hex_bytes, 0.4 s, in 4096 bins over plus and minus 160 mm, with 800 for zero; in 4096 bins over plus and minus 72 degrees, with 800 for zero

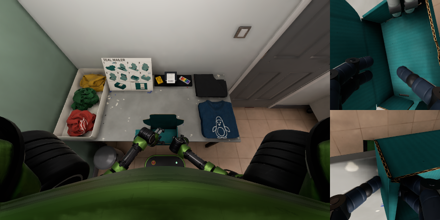R 96 981 214, -20 90 38, -98 -19 -5, 4, tips 0 -12 143, 12 9 145, -12 10 145. L -31 909 229, 40 76 50, -26 62 -74, 34, tips 0 26 145, 12 -25 147, -12 -25 147. Base. Head 0 65. Camera 1022, 0 90 43, 100 0 0

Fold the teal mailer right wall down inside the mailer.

800800800800800800FFF8008008008008008008008008009AD6C5A247E1974B89BB8800800800800800800800800800800800800800800
